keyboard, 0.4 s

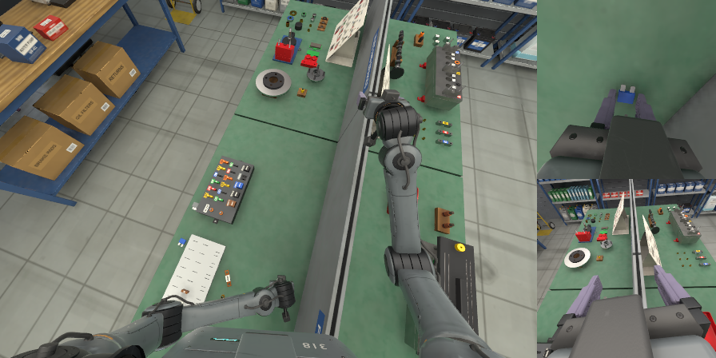R 343 463 450, 23 49 84, 97 -9 -22, 94. L 51 952 -132, 0 100 0, 100 0 -4, 37. Base. Camera 974, 0 93 36, 100 0 0

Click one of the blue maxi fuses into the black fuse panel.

L> f7
